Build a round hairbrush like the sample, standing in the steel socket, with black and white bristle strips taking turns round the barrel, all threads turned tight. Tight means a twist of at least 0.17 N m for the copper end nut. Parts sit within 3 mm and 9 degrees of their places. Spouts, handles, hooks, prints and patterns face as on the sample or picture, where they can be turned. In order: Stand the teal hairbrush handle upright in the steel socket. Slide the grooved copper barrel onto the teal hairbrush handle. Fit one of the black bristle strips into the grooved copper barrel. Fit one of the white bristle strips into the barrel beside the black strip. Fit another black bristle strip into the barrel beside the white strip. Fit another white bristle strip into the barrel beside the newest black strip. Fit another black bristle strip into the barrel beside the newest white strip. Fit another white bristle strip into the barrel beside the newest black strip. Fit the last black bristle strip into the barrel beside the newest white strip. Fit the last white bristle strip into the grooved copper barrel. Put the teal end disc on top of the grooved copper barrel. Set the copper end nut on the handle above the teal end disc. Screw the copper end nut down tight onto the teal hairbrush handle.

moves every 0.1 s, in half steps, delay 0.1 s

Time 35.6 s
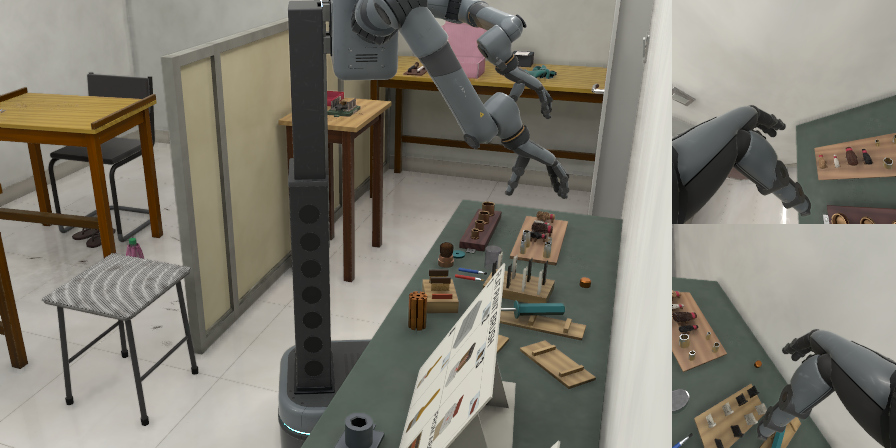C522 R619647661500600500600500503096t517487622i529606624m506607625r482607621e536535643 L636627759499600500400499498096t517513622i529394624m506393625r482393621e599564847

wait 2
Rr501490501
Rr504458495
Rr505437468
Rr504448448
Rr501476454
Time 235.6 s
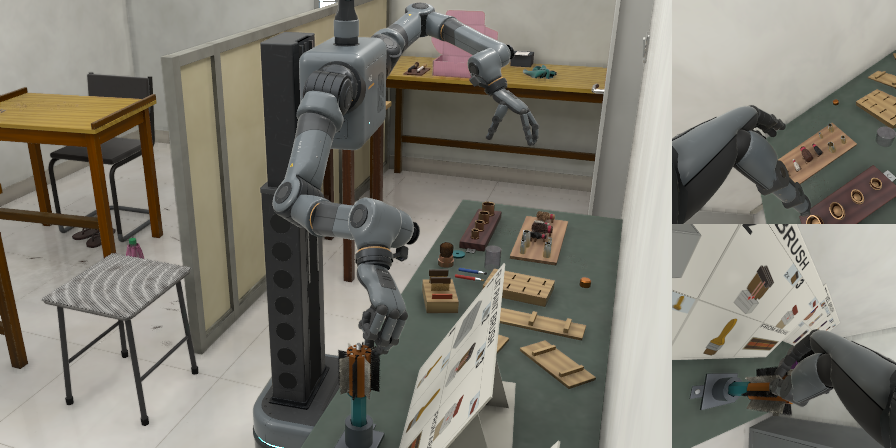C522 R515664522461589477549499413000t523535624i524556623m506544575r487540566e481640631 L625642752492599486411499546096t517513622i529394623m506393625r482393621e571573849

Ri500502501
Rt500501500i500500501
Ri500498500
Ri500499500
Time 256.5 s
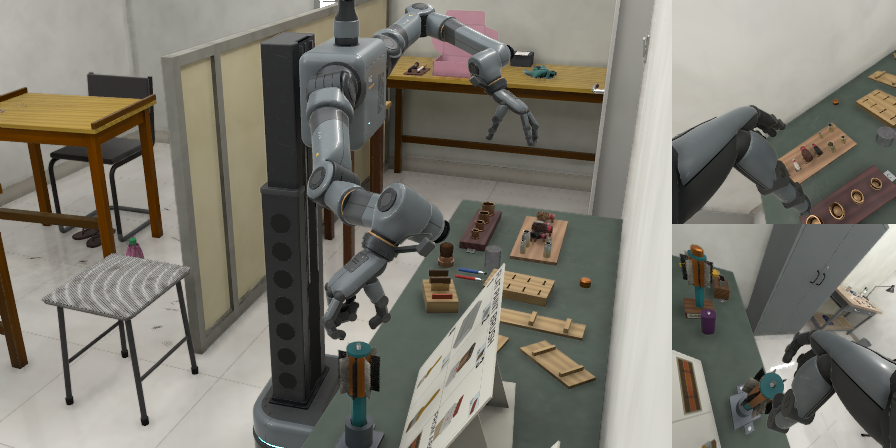C522 R508653520506599490407502463030t517515608i527578610m506544574r487540566e500626618 L625642752492599486411499546096t517513622i529394623m506393625r482393621e571574849

R500484500
R500496500
hold
R500500500
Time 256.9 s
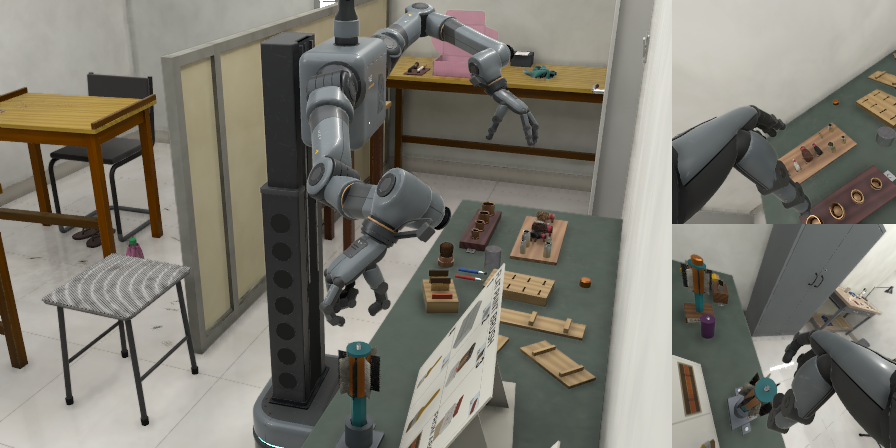C522 R508649520506599490407502463030t517515608i527578610m506544574r487540566e500624617 L625642752492599486411499546096t517513622i529394623m506393625r482393621e571574849

hold
Rt500499503i500503504m500500504
Rt500492511i501512513m500505523
Rt500482514i502522514m500528543
Rt500476510i502523508m500552543
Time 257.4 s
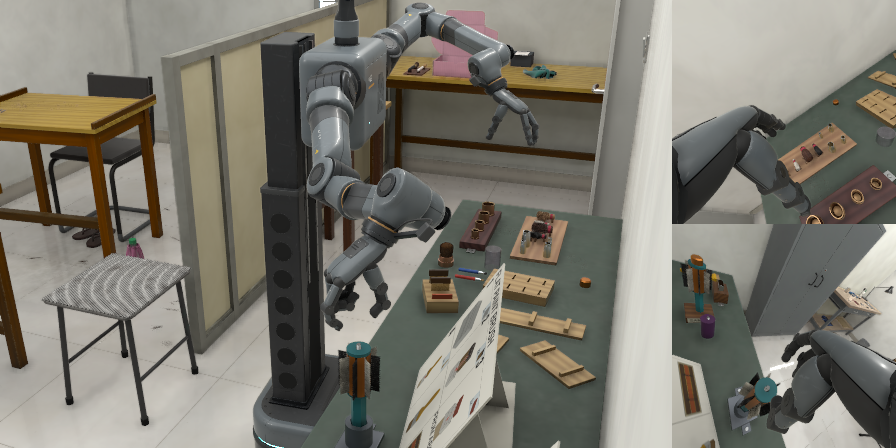C522 R508649520506599490407502463047t517507619i528592622m506549599r487540566e500624617 L625642752492599486411499546096t517513622i529394623m506393625r482393621e571574849

Rm500553526
Rm500538508
Rt500496499i500501500m500518500
hold
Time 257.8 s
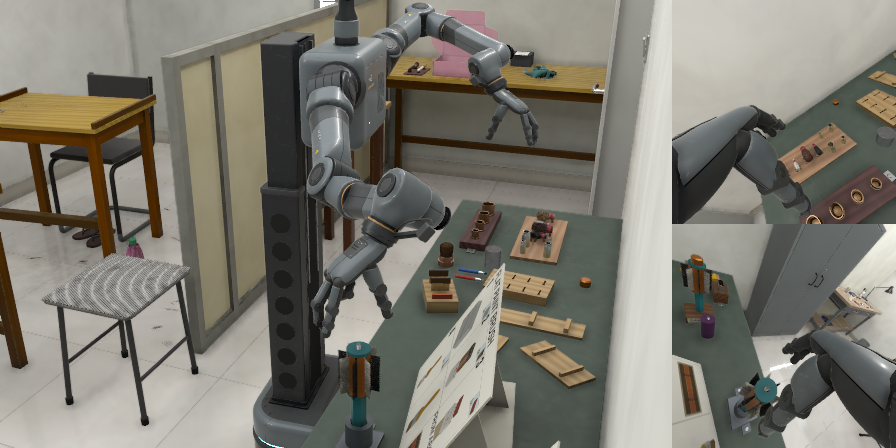C522 R508649520506599490407502463096t517489622i529606624m506602625r487540566e500624617 L625642752492599486411499546096t517513622i529394623m506393625r482393621e571574849

hold
R510502509500496500500t500502501i500497501m500497500
R521506521499490502500t500508502i499492501m500491500
R535512536499482502500t500512502i499489501m500488500
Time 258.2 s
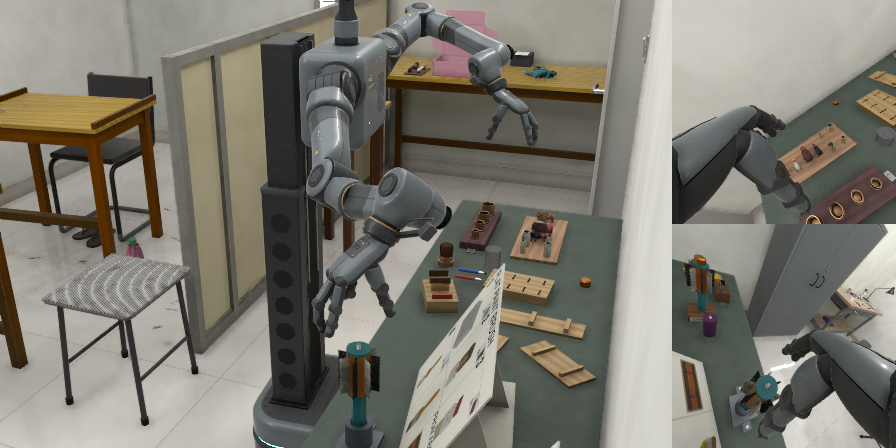C522 R511649522506599490409501459096t517489623i529601625m506603625r487540566e500627619 L625642752492599486411499546096t517513622i529394623m506393625r482393621e571574849

R546514549499478502500t500513501i499490499m500488500
R548514550501478502500m500488500
R546512547501478502500i499494499m500488500
R555512552499476502500i499490500m500488500
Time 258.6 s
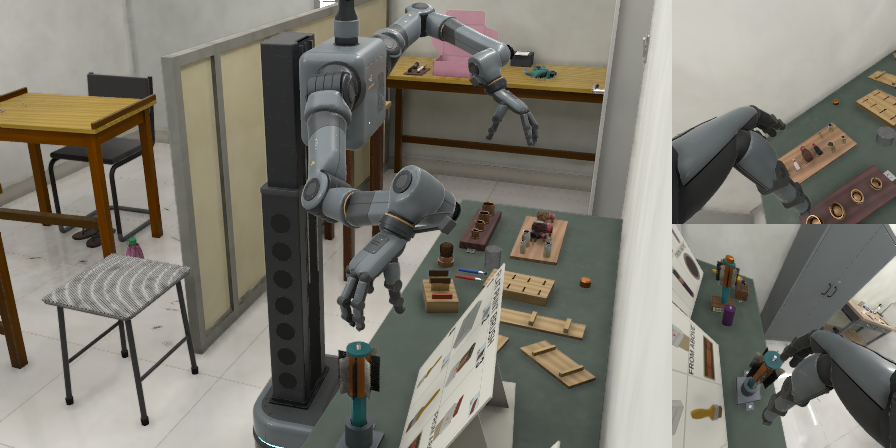C522 R521652533505599491417499445068t517504626i527590625m506587625r487540566e497636625 L625642752492599486411499546096t517513622i529394623m506393625r482393621e571574849

R565514562499472502500t500502498i499487500m500488500
R571514570501470502500t500508499i499488500m500495500e489532530
R575514571502470501500t500511500i500495500m500495500e492528527
R575512571502470501500t500511500i500497500e498526527
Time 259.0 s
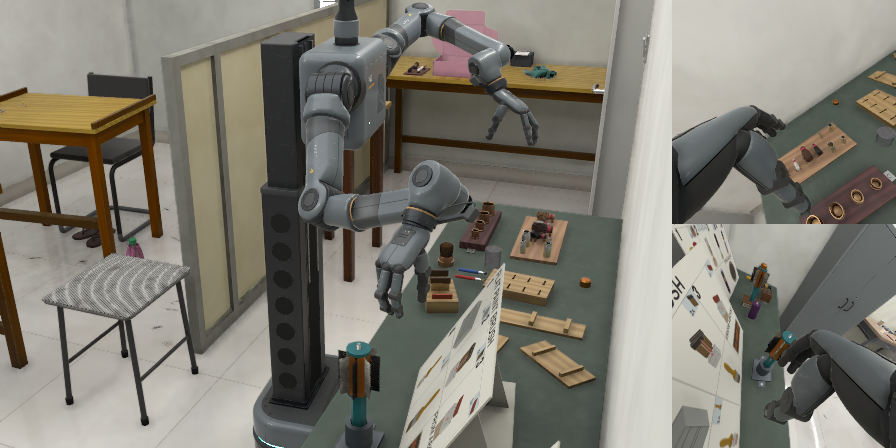C522 R536655547506599491431498428050t517510624i526576625m506577625r487540566e495644632 L625642752492599486411499546096t517513622i529394623m506393625r482393621e571574849

R577512571502470501500t500501500m500498500e503524526
R577510571502470499500t500503500i500496500m500496500r500500498e506520523
R578510572502470499500t500503500i500499500m500499500r500500501
R577508571500470500500t500505500r500500501
